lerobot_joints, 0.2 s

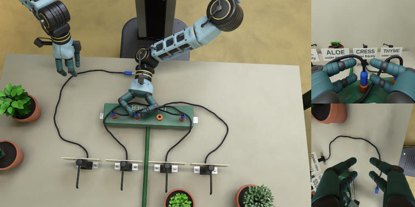R joints 44 67 -44 123 62 -87 -133, 470 -275 115, 34 0 -94, -94 0 -34, 28, tips 19 -22 131, 19 22 131, -19 22 131, -19 -22 132. L joints 79 3 -122 77 -15 -74 -144, 635 -40 102, 99 -12 -1, -12 -99 1, 24, tips 19 20 109, 19 -20 109, -19 -19 109, -19 21 110. Torso joints 721. Camera 862 32 1058, -28 -1 -96, -4 100 0
{"right_j1.pos": 44.3, "right_j2.pos": 66.7, "right_j3.pos": -44.4, "right_j4.pos": 123.3, "right_j5.pos": 62.4, "right_j6.pos": -87.4, "right_j7.pos": -132.6, "right_grip.pos": 25, "right_thumb_x.pos": 18.8, "right_thumb_y.pos": -22.0, "right_thumb_z.pos": 131.4, "right_index_x.pos": 18.6, "right_index_y.pos": 22.2, "right_index_z.pos": 131.1, "right_middle_x.pos": -18.6, "right_middle_y.pos": 21.9, "right_middle_z.pos": 131.5, "right_ring_x.pos": -18.6, "right_ring_y.pos": -21.9, "right_ring_z.pos": 131.7, "left_j1.pos": 78.5, "left_j2.pos": 3.2, "left_j3.pos": -122.3, "left_j4.pos": 76.9, "left_j5.pos": -15.2, "left_j6.pos": -74.4, "left_j7.pos": -143.9, "left_grip.pos": 21, "left_thumb_x.pos": 18.5, "left_thumb_y.pos": 19.8, "left_thumb_z.pos": 109.2, "left_index_x.pos": 18.6, "left_index_y.pos": -20.1, "left_index_z.pos": 108.8, "left_middle_x.pos": -18.6, "left_middle_y.pos": -19.5, "left_middle_z.pos": 109.0, "left_ring_x.pos": -18.6, "left_ring_y.pos": 21.2, "left_ring_z.pos": 109.5, "t1.pos": 720.9}

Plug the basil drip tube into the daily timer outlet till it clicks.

{"right_j1.pos": 44.3, "right_j2.pos": 66.6, "right_j3.pos": -44.4, "right_j4.pos": 123.3, "right_j5.pos": 62.4, "right_j6.pos": -87.4, "right_j7.pos": -132.6, "right_grip.pos": 78, "right_thumb_x.pos": 18.8, "right_thumb_y.pos": -57.3, "right_thumb_z.pos": 133.0, "right_index_x.pos": 18.6, "right_index_y.pos": 57.7, "right_index_z.pos": 132.7, "right_middle_x.pos": -18.6, "right_middle_y.pos": 57.5, "right_middle_z.pos": 133.1, "right_ring_x.pos": -18.6, "right_ring_y.pos": -57.5, "right_ring_z.pos": 133.3, "left_j1.pos": 78.5, "left_j2.pos": 3.2, "left_j3.pos": -122.3, "left_j4.pos": 76.8, "left_j5.pos": -15.2, "left_j6.pos": -74.4, "left_j7.pos": -143.9, "left_grip.pos": 21, "left_thumb_x.pos": 18.5, "left_thumb_y.pos": 20.2, "left_thumb_z.pos": 109.3, "left_index_x.pos": 18.6, "left_index_y.pos": -20.0, "left_index_z.pos": 108.8, "left_middle_x.pos": -18.6, "left_middle_y.pos": -20.0, "left_middle_z.pos": 108.9, "left_ring_x.pos": -18.6, "left_ring_y.pos": 20.2, "left_ring_z.pos": 109.5, "t1.pos": 720.8}
